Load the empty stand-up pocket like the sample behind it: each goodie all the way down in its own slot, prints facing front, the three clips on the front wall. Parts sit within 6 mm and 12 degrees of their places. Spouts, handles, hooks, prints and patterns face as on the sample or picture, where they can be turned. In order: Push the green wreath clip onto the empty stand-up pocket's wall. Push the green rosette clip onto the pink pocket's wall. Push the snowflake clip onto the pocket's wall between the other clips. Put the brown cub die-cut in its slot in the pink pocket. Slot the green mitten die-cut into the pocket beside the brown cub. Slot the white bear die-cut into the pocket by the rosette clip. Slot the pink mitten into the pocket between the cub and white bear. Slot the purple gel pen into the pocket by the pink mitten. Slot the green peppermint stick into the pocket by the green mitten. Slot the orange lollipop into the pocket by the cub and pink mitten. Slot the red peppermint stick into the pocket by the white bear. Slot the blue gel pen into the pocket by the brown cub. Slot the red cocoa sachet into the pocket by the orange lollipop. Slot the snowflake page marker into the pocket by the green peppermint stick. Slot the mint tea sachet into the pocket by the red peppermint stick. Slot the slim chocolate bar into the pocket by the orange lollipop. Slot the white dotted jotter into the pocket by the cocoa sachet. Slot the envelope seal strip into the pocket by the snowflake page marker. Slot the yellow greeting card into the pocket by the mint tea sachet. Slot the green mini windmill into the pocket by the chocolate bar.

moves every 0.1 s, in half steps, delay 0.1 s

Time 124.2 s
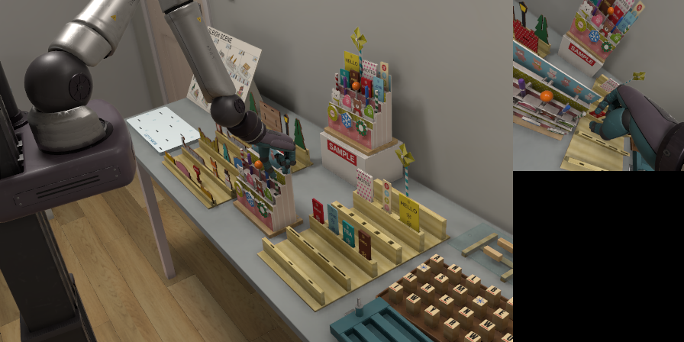C531 R491685551499600499589501545008t515531625i516563626m507545572r490541565l479539559e440551556

R594564478504500495500m500500502r500499501
R577564486504500492500
R560556489504500492500m500499501
R538544493504500492500m500499501
R521530494
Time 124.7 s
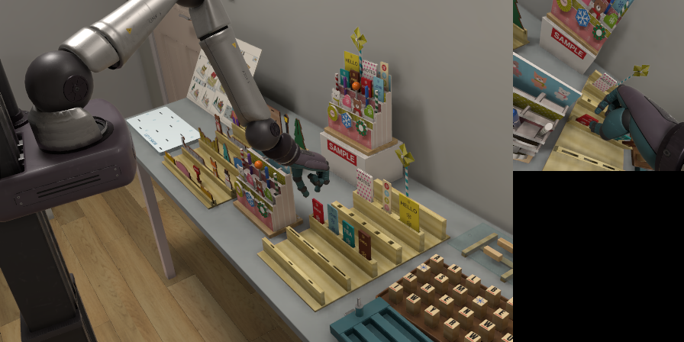C531 R509698547502600501589497545008t515531625i516563626m506544574r490540566l479539559e455566551

R509518495502500496500
hold
hold
hold
R499498498
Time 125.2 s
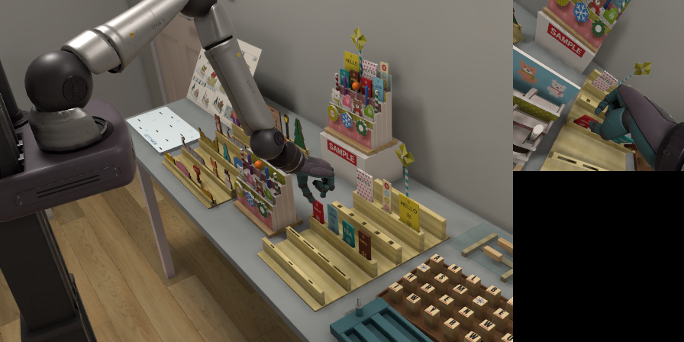C531 R511701547504600502589495545008t515531625i516563626m506543574r490540566l479539559e457571551

hold
R499506498
R500520497
R499526496
R499524496
R499514496t500506500i501494500
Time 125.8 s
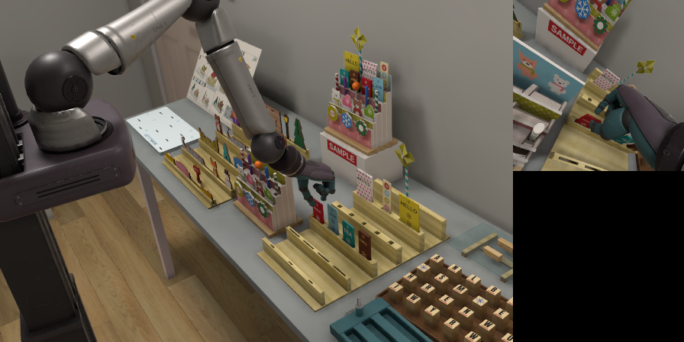C531 R511705547504600502589495545008t515531625i516563626m506543574r490540566l479539559e457574551

R500508497
Rt500506500i501493500
Rt500506500i500494500
Ri500494500
hold
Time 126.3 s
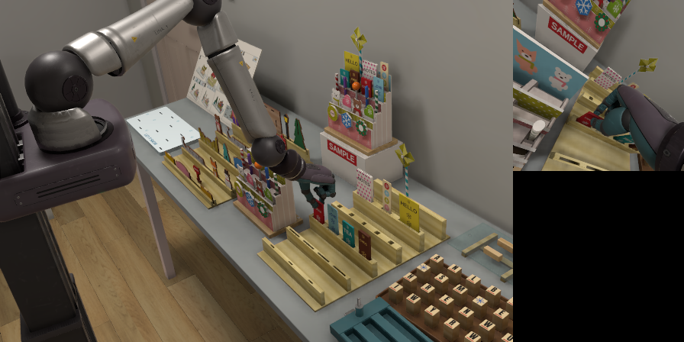C531 R511706547504600503589495545000t515538625i516556627m506543574r490540566l479539559e458576551

R498492497t500505498i501493498m500500499
R498482497t501509496i502492497m500500497r500500497l501500497
R499464498t501510496i501493497e490470503
R499444498t501509497i501495498m500500497r500500497e486452501
R495424496502500499500m500500497r500500497l500500498e482432496
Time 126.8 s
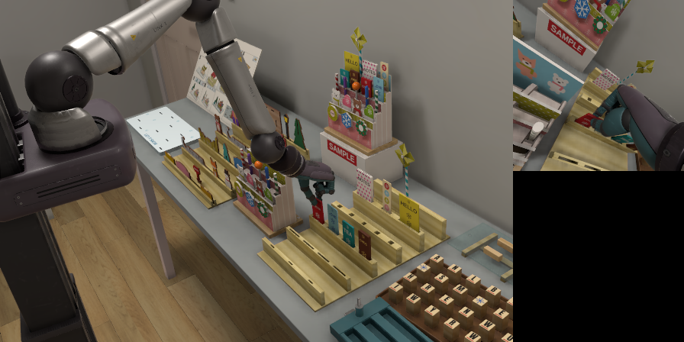C531 R511703547504600503589495545000t515536625i517551625m506544572r490540563l479539557e457574551

R486406495502500496500e475414491
R474394495m500500497r500500497l500501498e464404490
R458390497504500495500
R442392504m500500497r500501498l501501498
R433396514502500496500
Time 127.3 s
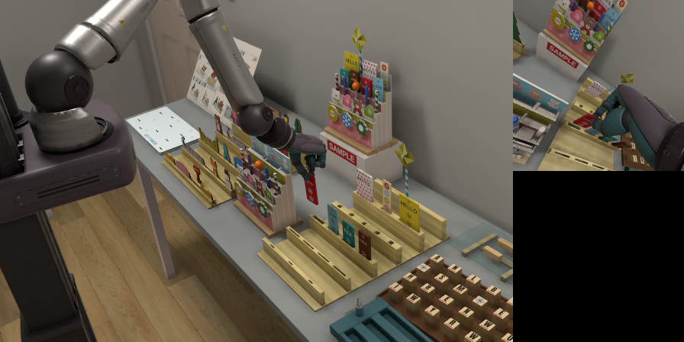C531 R507683546507600504589492545000t515536625i517551625m506544568r490540559l479540554e451556550

R429404532
R428416551500500500500t501510497m500501498r500501499l500501499
R430438569500500503500
R432464583498500504500e406464519
R439490585496500505500e418492531
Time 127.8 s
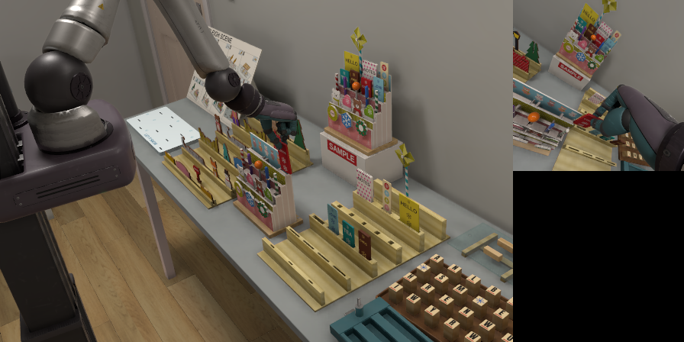C531 R492665556508600504589491544000t515536625i517551625m506545564r490542558l479541552e433537550

R449510575496500505500e435512537
R462520555498500504500e456520531
R476522534500500503500e476522524
R485516517e487516515
Re495510509
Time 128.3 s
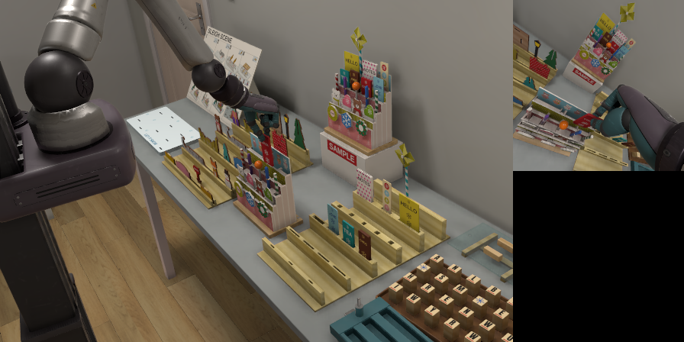C531 R483667569505600502589494545000t515536625i517551625m506545564r490542558l479541552e420538556

hold
hold
hold
R502506499500506503500t502510497i500497499r499501499
R504514499498512504500
R502526506498512504500
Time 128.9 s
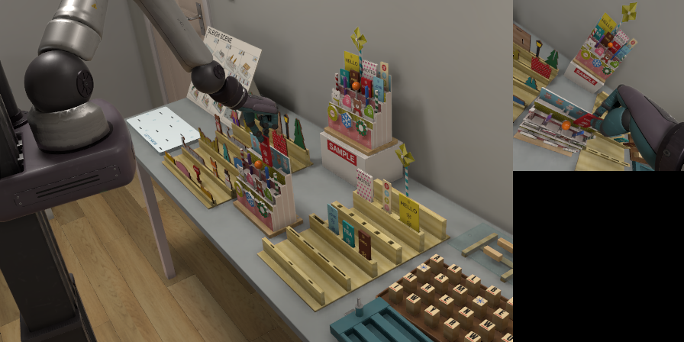C531 R483668570505600503590495544000t515536625i517551625m506545564r490542558l479541552e419539558

R499532511
R500536513
R505534509
R504530505
R502524499
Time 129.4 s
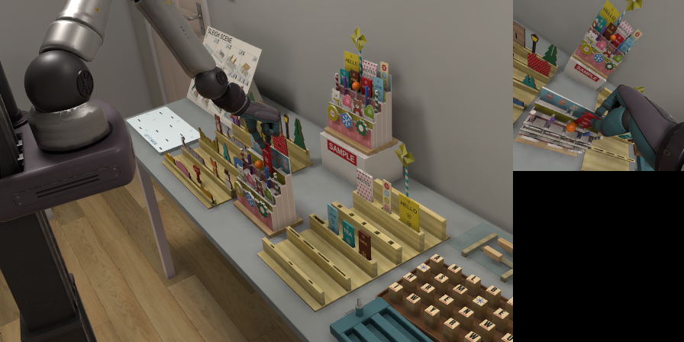C531 R483675572503600501592497539000t516536625i517552626m506545564r490542557l478542552e419545562

R499514498
hold
hold
hold
R496512495505500491500
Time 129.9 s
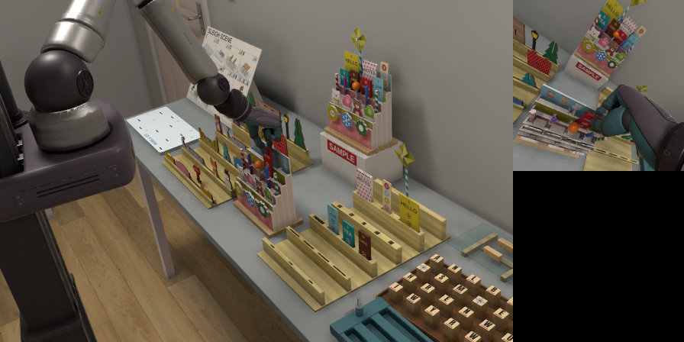C531 R483678573503600501592497540000t515536625i517552626m506545564r490542557l478542552e420548563

R492526493511500481500
R488536491516500472500
R489536493517500469500
R492530493515500473500e442592540
R495526494511500481500
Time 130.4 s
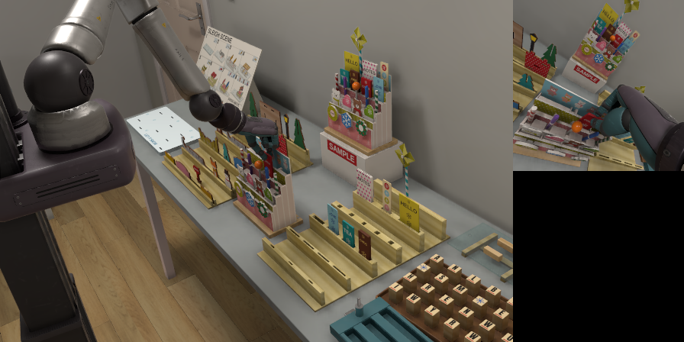C531 R483683572515598509591483539000t515537625i517552626m506545564r490542557l478542552e413560570

R496516495507500489500
hold
hold
hold
R498500497t502508498i501497499
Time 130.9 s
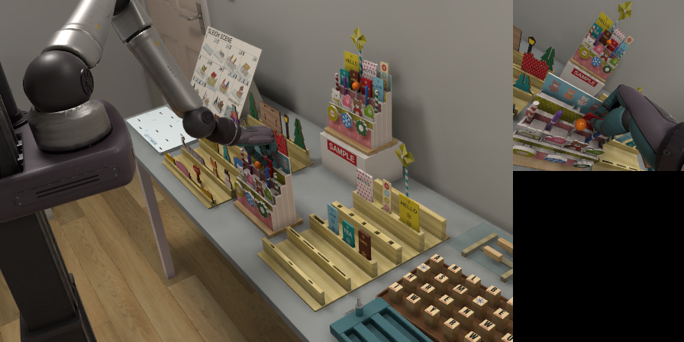C531 R482686572524596514589473538000t515537625i517553626m506545564r490542557l478542552e408569573

Rt500503500i500499500
R496498495t500499500i500501500
R496494495t500497500i499503501
R495482494t500495499i499505500
R497470492498500501500t500500499i499504500m500499502r500500502l500499502
R508456478496500505500t500494500i499510500m500499504r500498502
R525450460493498513500t500497500i499511500m500500506r500498503l500500503
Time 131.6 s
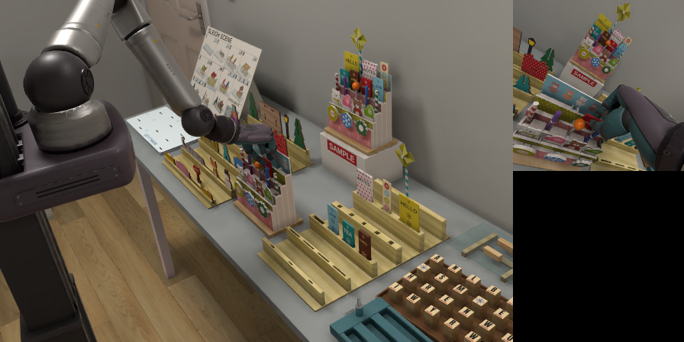C531 R482684571523596513589473538001t515533624i516554626m506544565r490542558l478541553e407567573

R553454434489498519500t500498500i499507499m500500506r500498504l500500503
R576466416486496524500m500500502l500500502
R591488405486496524500m500500502r500499503l500500502e646446425
R598508404489496521500m500500502r500500502e648474420
R596532405492496516500r500500502
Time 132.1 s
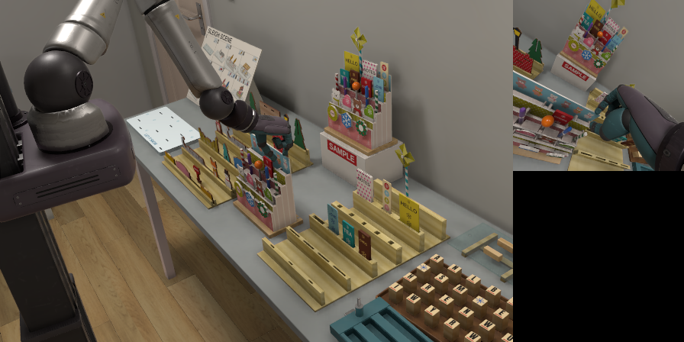C531 R493677559511599506590488541007t515531624i515562626m507544571r490540563l478541557e428552562

R593548411494498512500m500500502l500499501
R585564417496496505500r500500502
R578572424l501499501
R563570438r500501501e574580468
R548562450502498496500
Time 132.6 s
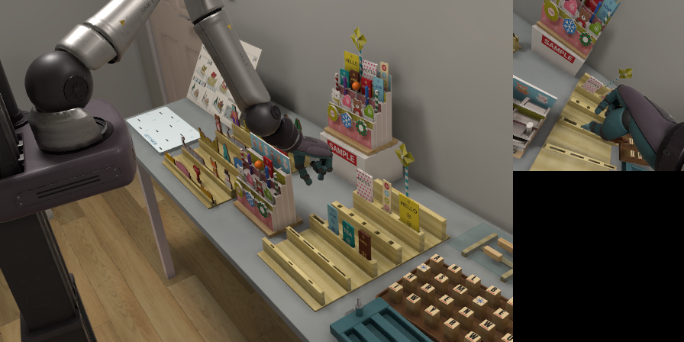C531 R512687541503600501590497544008t515531624i515563626m507544574r490539566l478540558e454558549

R530548467l500499501
R516534478
R507518489
R501508494
Rl501500500
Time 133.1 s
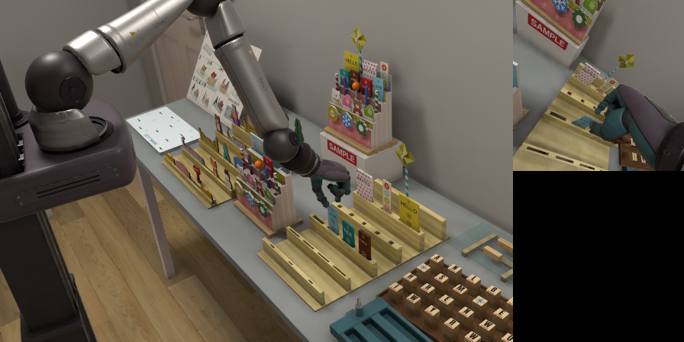C531 R519697534504600502590495544008t515531624i515563626m507544574r490540566l478539559e462570545

hold
hold
R500512497
R502526496502500499500t500505500i501494500
R502530496
R500522497t500505500i501493500
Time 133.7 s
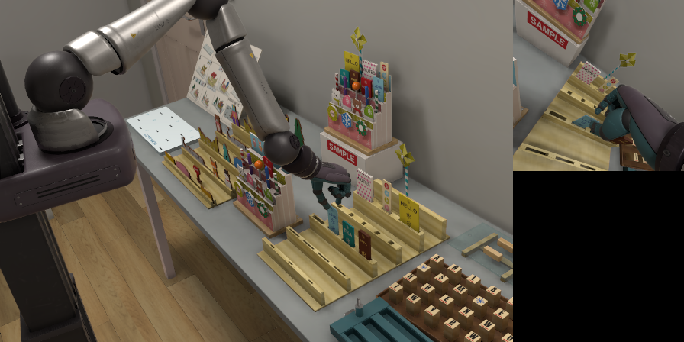C531 R519699534504600502590495544006t515532624i515562626m507544574r490540566l479539559e463572545

R499510498t500504500i501494500
Rt500504500i501494500
Rt500504500
Rt500505500i500497499
R498488497t500503499i500496499
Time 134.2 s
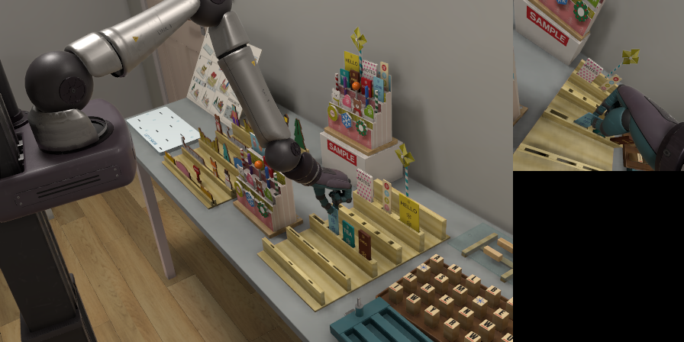C531 R519702534505600503590494544000t515538625i517552626m507544574r490540566l479539559e463575545

R498474497t501506498i501493498m500500498r500500498l500501498
R499452498t501506497m500500497r500500497l500500497
R497436500t501508498i501493498m500500497r500500497e484444499
R481418512502500499500m500500497r500500497l500500498
R460406526502498496500m500500497r500500497l501501498
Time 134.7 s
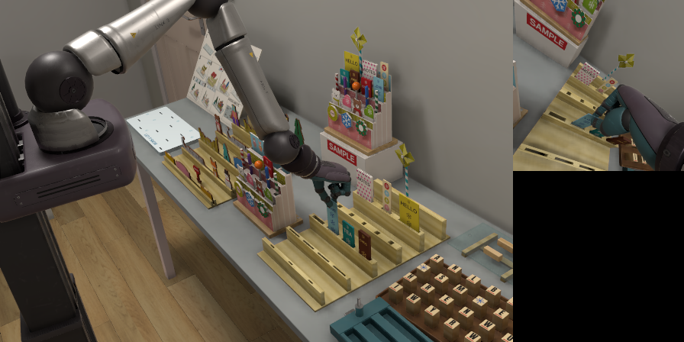C531 R519696534505600503590494544000t515538624i517551625m507544571r490540563l479539557e462569545

R439398542504500495500
R425396550504500495500i501494498m500500497r500501498l500501498
R420398557e402400523
R417402562
R416414568
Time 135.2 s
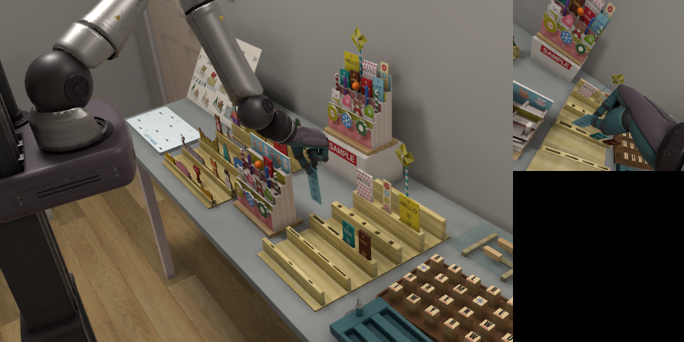C531 R508676542508600505589491544000t515538625i517550625m507544567r490541560l478541554e447549549

R415432573498500504500
R423458570
R436482565498500507500
R456502547
R472510529498500504500
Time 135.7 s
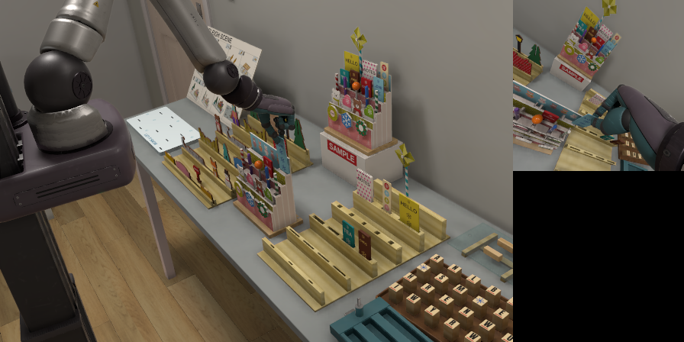C531 R491663557506600504589493544000t515538625i517550625m507544567r490541560l478541554e426535552

R487510513
hold
hold
hold
R500504497498506501500
R503512498496512505500
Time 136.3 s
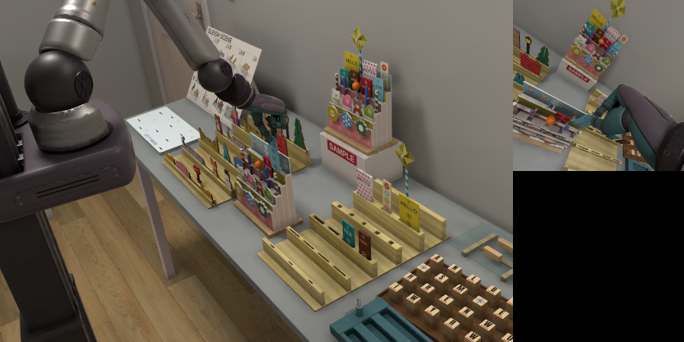C531 R488664561505600503590495544000t515538625i517550625m507544567r490541560l478541554e423536554

R506524501496512505500
R508532501
R510536503
R510534503e507540525
R507532502e504538525
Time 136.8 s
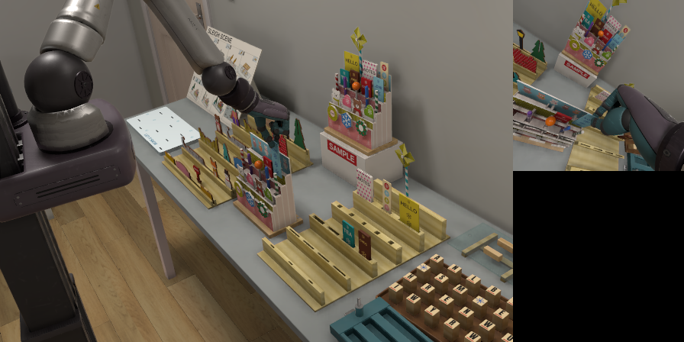C531 R489669562502600501592498539000t515538625i517550625m507544567r490541560l478541554e425540556

R502530499e502536522
R498522497e503524513
R498510497e501512507
Re500504503
hold
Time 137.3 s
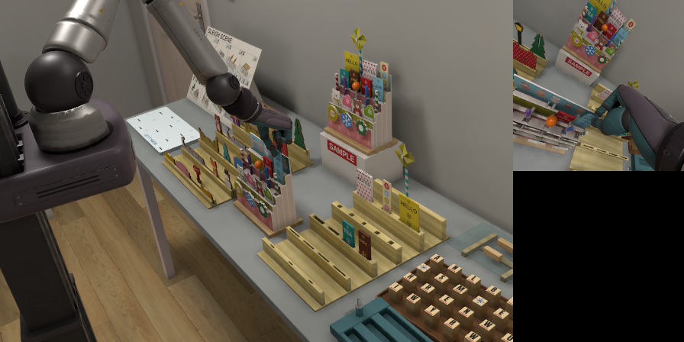C531 R490675562502600501592498539000t515538625i517550625m507544567r490541560l478541554e426546560

hold
R498510497505500494500
R494520495509500485500
R489530493511500481500
R489530493511500479500
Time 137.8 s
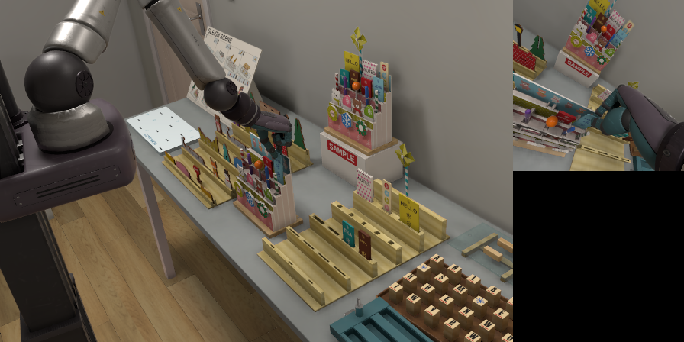C531 R489677562507600504592492539000t515538625i517550625m507544567r490541560l478541554e424549562

R492528493511500481500
R495524494509500485500
R499516496
hold
hold
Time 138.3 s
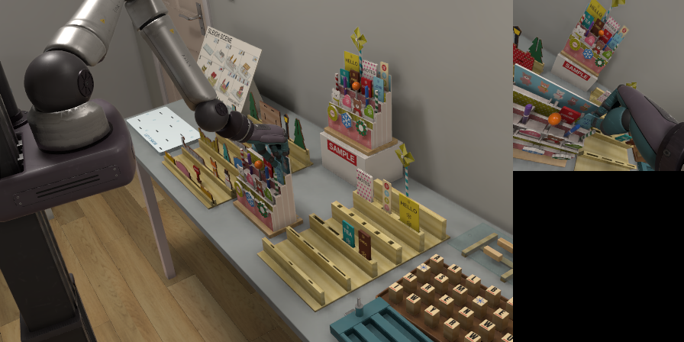C531 R489682562517598510590481538000t515538625i517550625m507544567r490541560l478541554e419562569

hold
R498500497t501506498i501496499r500501499
R496498495t500502500i500499500r500500499
R496496495t500499500i500501500r500499500
R496492495t500497500i499503501r500499501
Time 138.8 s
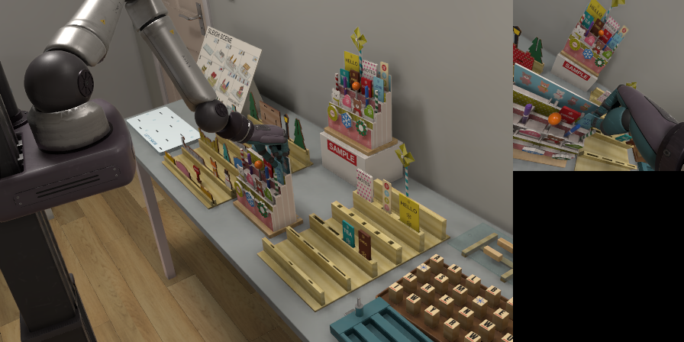C531 R489682562517598510590480538000t515538625i517551626m507544567r490541559l478541554e419563570

R496482495t500495500i499505501
R495472491t500500499i499505501m500500502r500500502l500500501
R508464474496500505500t500495499i499509500m500500503l500500502
R523466452493498511500i498511500m500500505r500500503l500499504
R555486427489498519500t500496500i499509499m500500505l501498503
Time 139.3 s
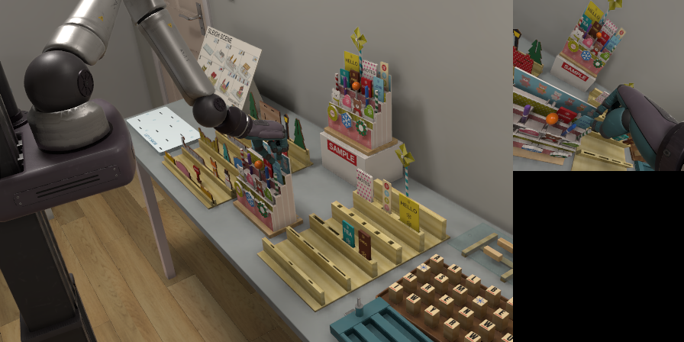C531 R489678560516598509591482538002t515533624i516556626m507544569r490541561l478540555e419559568

R577512410487496523500m500500502r500500502l501499503e633472430
R592536406487496523500m500500502r500500502e645498423
R596548405489496519500r500500502l500500502e640520422
R593556408493496513500t500501500r500500502l500500501e626542428
R591558409496496508500e613556430
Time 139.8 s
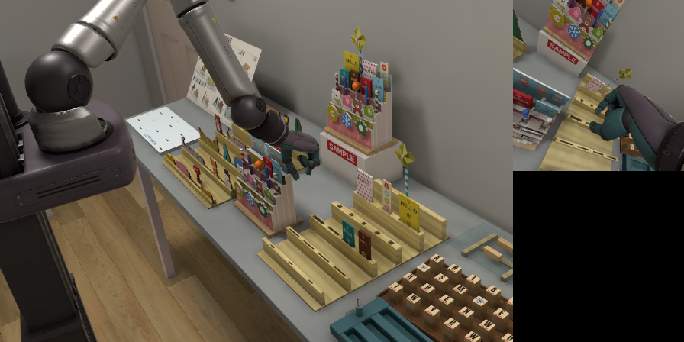C531 R505683542501600500591499541008t515530625i515563625m507544574r490540565l479539559e444554554

R587562410500496500500
R583562415504496495500
R569558426504496492500
R555552440505498491500
R535542460504498492500
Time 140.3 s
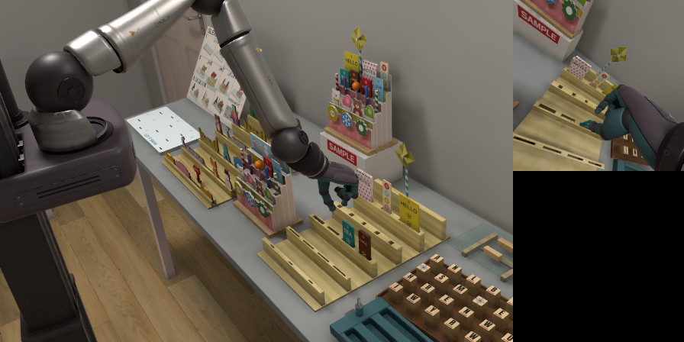C531 R523696525501600501590498544008t515531625i515563625m507544574r490540566l479539559e465568541

R520532477
R508518491
R501508494
hold
hold
